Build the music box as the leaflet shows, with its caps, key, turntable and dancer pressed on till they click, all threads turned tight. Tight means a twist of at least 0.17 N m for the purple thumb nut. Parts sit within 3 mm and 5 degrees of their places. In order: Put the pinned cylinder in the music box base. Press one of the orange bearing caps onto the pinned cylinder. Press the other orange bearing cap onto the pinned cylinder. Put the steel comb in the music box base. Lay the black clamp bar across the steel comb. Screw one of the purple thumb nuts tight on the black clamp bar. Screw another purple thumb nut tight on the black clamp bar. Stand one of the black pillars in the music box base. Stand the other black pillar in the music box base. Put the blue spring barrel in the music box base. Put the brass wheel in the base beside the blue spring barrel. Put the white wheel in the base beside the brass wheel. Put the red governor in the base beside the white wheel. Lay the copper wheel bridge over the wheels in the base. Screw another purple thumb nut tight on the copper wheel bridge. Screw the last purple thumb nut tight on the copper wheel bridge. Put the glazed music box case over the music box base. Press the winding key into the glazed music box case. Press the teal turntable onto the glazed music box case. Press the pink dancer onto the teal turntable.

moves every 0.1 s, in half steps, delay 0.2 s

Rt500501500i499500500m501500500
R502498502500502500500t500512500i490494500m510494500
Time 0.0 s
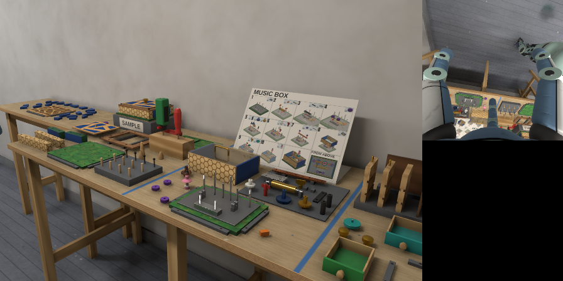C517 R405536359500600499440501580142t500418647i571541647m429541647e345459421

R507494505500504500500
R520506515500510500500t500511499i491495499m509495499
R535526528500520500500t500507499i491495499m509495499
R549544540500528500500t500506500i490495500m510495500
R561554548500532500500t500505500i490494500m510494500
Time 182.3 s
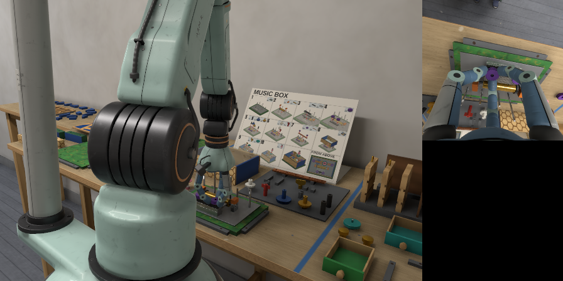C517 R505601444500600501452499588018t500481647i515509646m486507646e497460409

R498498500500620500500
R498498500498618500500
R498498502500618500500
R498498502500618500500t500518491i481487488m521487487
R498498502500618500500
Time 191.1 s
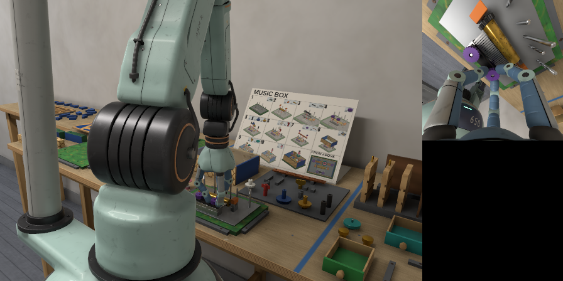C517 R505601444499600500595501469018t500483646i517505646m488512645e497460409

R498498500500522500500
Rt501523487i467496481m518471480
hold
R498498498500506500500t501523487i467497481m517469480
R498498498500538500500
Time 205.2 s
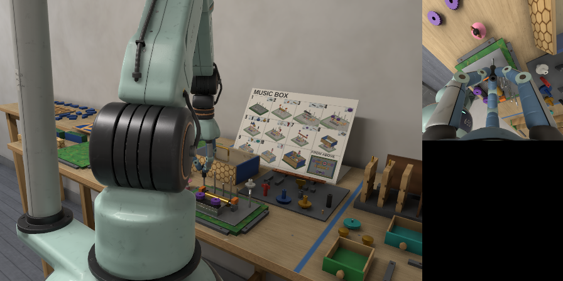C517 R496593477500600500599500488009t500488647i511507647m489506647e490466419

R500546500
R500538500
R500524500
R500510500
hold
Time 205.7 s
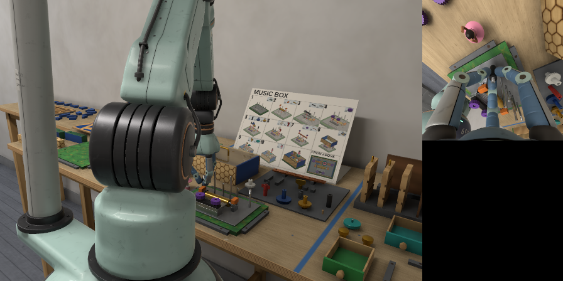C517 R496603477500600500599500488009t500488647i511507647m489506647e491471424

hold
Rt500504498i496497498m505498498
Rt500501499i499499499m502499499
Rt500499500i501501500m499500500
Rt500497500i503502500m497501500
Rt500495500i504503500m495503500
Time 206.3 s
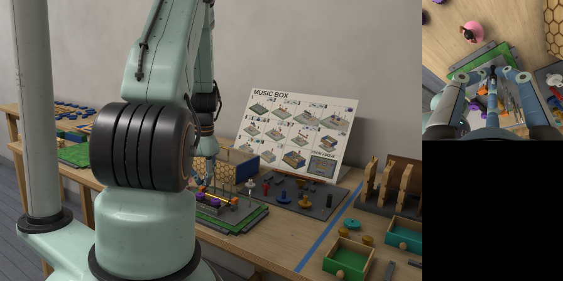C517 R496603477500600500599500488010t500488647i512507647m488507647e491472424

Rt500493500i505503500m495503500
Rt500495500i503501500m497502500
Rt500498500
R500498500
R500484500
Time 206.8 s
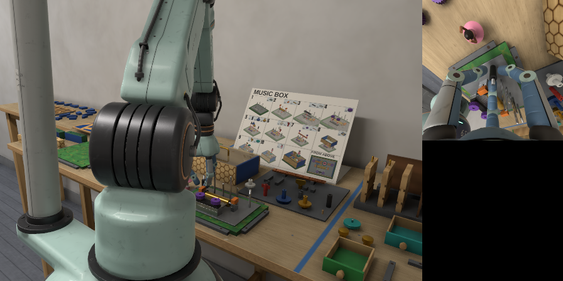C517 R496603477500600500599500488023t500481647i517510647m483509647e491471424

R500466500
R500440500
R504422499
R521428496500504500500
R543450491500510500500
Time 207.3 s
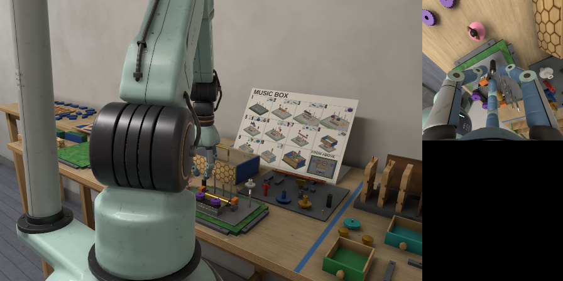C517 R496594477501600501599500488022t500481647i517509647m483509647e490467420

R570474486500516500500
R589492485500520500500
R601500482498524500500
R601502480498524500500
R603502478500522500500
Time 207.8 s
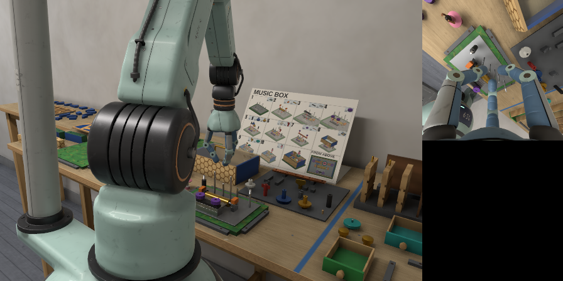C517 R513584474500600501597500475022t500481647i517509647m483509647e496462412

R603500480500522498500
R603500480500524498500
R603500480500524500500
R601500480500522500500
R601500480500522498500
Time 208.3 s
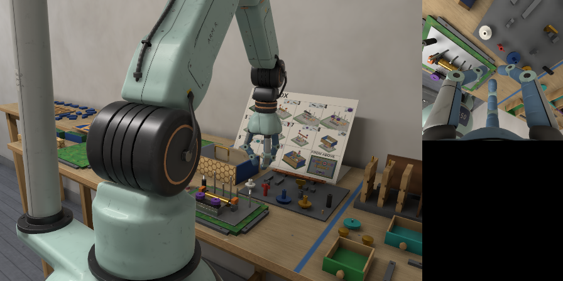C517 R541585468500600501589500455022t500481647i517509647m483509647e508464410

R603502480500524498500
R601502482498522500500
R599500482498522498500
R595500481500522498500
R578502485500518498500
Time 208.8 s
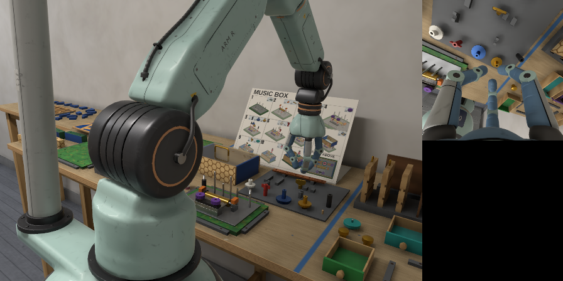C517 R569585463499600500578500437022t500481647i517509647m483509647e522471409

R558508489500514498500
R535518494
R519528496500504500500
R508528499
R502526500
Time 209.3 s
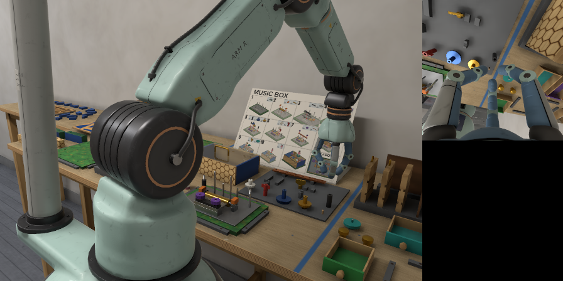C517 R586588460500600500569500427022t500481647i517509647m483509647e532479409

R500516500
hold
hold
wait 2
R500512500t500499500i500501500
R500526500
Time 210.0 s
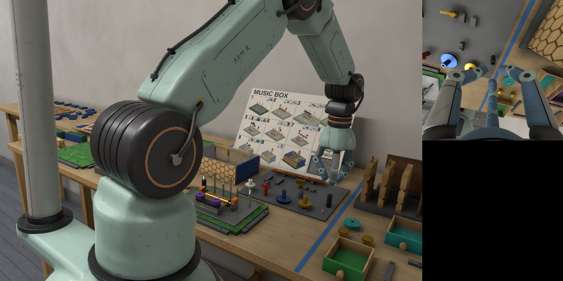C517 R586592460500600500568500427022t500481647i517509647m483509647e533480410

R500540500
R502548500
R502544500500498498500
R500534498
R500524500
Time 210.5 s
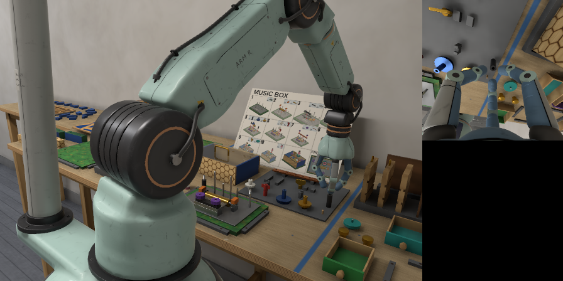C517 R586601460500600500568500427023t500480647i517510647m483509647e536486413

R500518500
R500510500
hold
R500500500
hold
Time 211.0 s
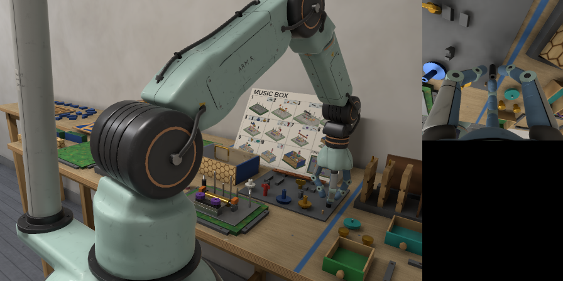C517 R586606460501600500569500428023t500480647i517510647m483509647e537488414

Rt500506500i495497500m505497500
hold
Rt500506500i495497500
Rt500506500i495497500m505497500
Rt500506500i495497500m505497500
Rt500502499i498498499m502499499
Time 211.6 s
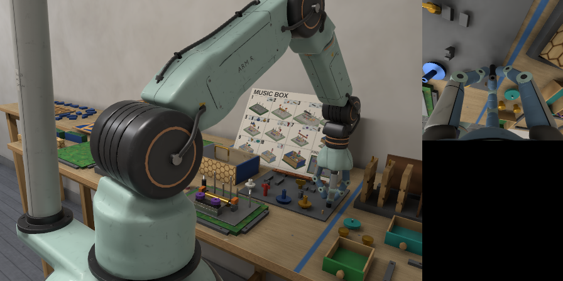C517 R586606460501600500569500428013t500486647i512508647m488507647e537488414

Rt500504497i494496496m506497496
Ri493496495m507496495
Rt500505497
Rm506497497
Ri494497497
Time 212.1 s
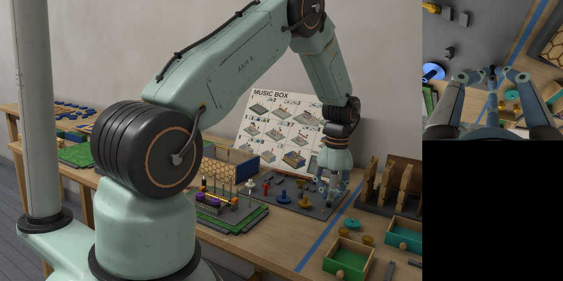C517 R586606460501600500569500428009t500487647i511506647m489506647e537488414

hold
hold
R500482500
R498464500
R490448499500498500500
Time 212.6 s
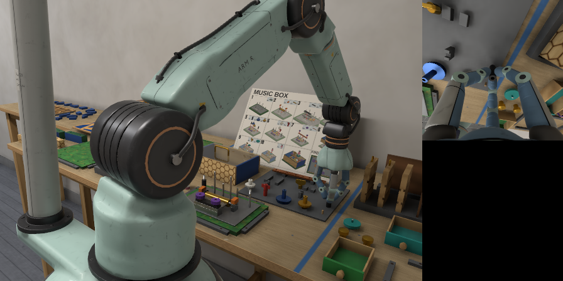C517 R586606459501600500569500428009t500488646i511506647m489506647e537488414

R476446497498492502500
R446454493498482502500
R417466490500472500500
R403474488500466500500
R397474487500464502500
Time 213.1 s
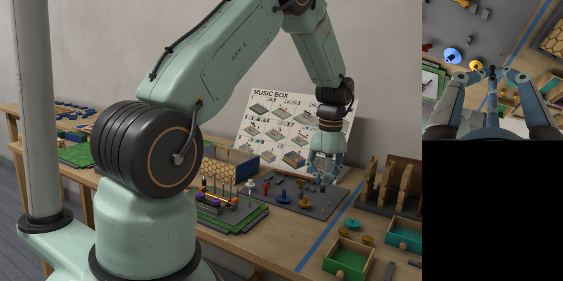C517 R575592458501600500578499437009t500488646i511506647m489506647e528475409

R395474487500464502500
R393474487500462502500
R393474487500462502500
R399476488500464502500
R411482489500468502500
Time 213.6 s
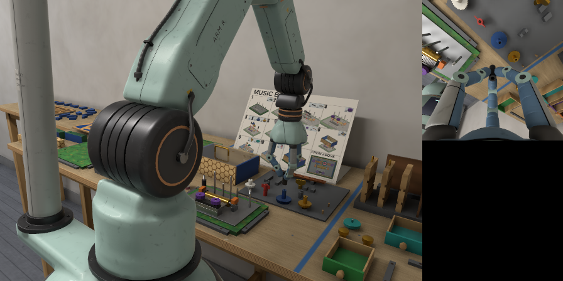C517 R550586455501600500593499464009t500488646i511506647m489506647e515464405

R429492491498474502500
R450506496498482502500
R470520498500490502500t500504498i494498497m505496497
R486526498
R494526499
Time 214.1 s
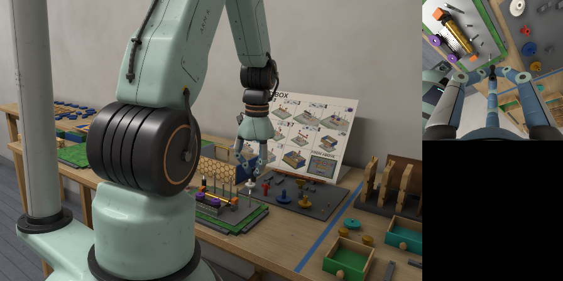C517 R530584453501600500599499487009t500488646i511506647m489506647e503457401

R498516500
hold
R500500500
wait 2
R500506502498498498500
R502512502496498498500
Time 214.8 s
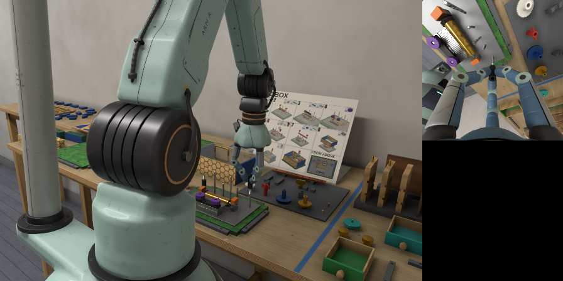C517 R529589453500600500599500488009t500487646i510507646m488506647e504458404

R502514502
R500512500
R500508498
Ri495497498m507497497
hold
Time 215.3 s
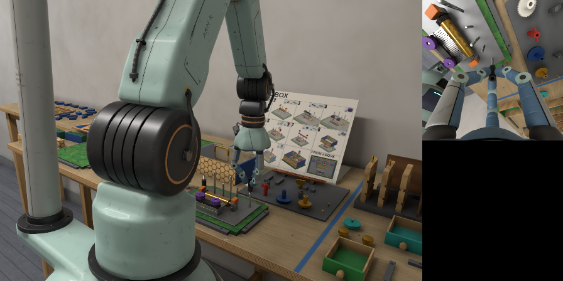C517 R529591453501600499599499489009t500487646i510507646m488506647e505460406

hold
R500518500
R500536500
R500546502
R500546500
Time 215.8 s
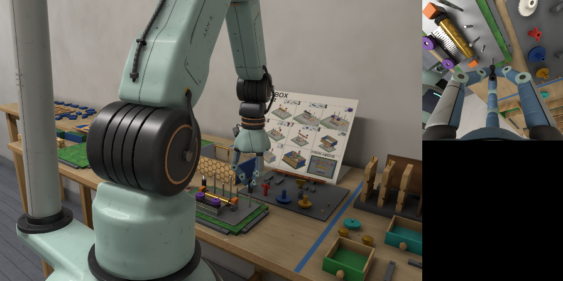C517 R529593453501600499599499489010t500487646i511507647m489506647e505461407

R500536500
R500524500
hold
hold
hold
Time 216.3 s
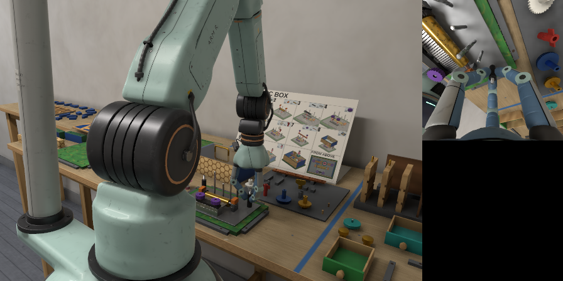C517 R529603453501600498599499489009t500487646i511507647m489506647e508466413

R500502500
Rt500503499i496497498m505497498
Rt500501499i499499499m502499499
Rt500499500i501501500m499501500
Rt500497500i503502500m497502500
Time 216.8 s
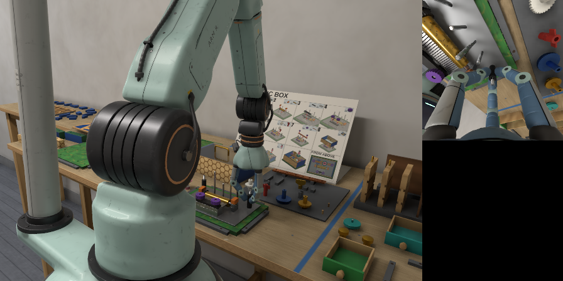C517 R529604453501600499599499489010t500487647i511507647m489506647e509467413

Rt500495500i504503500m496503500
R500500500t500494500i505503500m495503500
Rt500497500m497502500
Ri502501500
R500498500
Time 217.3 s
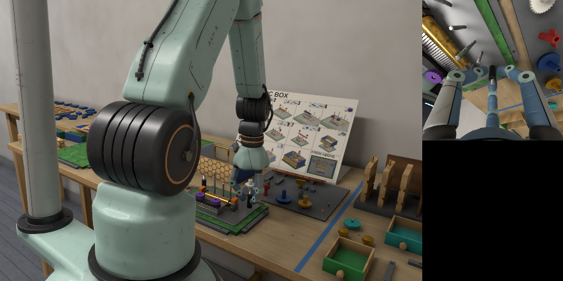C517 R529604453501600499599499489021t500481646i516509647m484509647e509467413

R500486500
R500470500
R502452500
R506442503500502500500
R523454513500508500500
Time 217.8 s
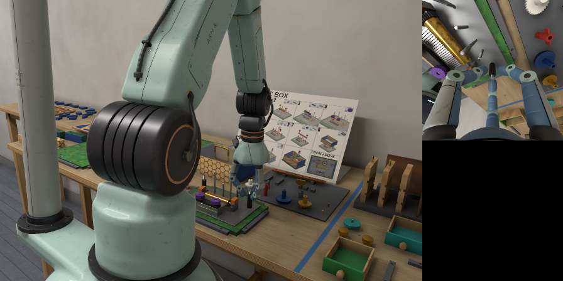C517 R529599453501600499599499489022t500481647i517510647m483510647e508465411

R541474523500516500500
R564488534500526500500
R579492542502530500500
R579496542502530500500
R572496537502528500500
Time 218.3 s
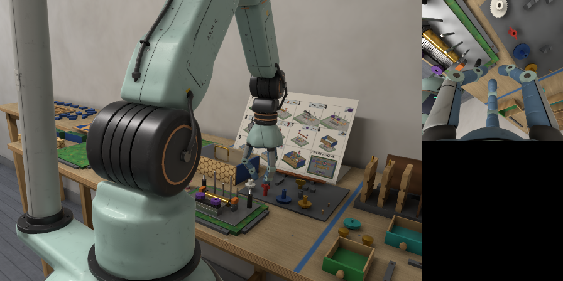C517 R540590459501600499597499474022t500481647i517510647m483510647e509463408

R553498527502522500500
R536500519500514498500
R519506510500506498500
R507512505
hold
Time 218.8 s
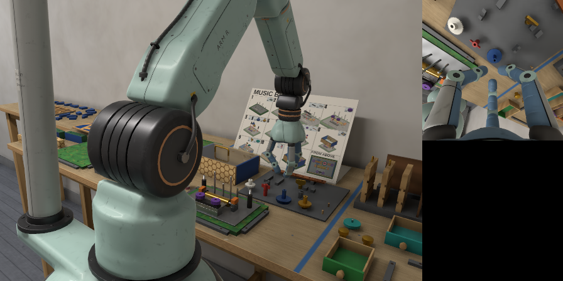C517 R555590467500600500590500455022t500481647i517510647m483510647e517470412

hold
hold
hold
hold
R500514500t500499500
R500528500
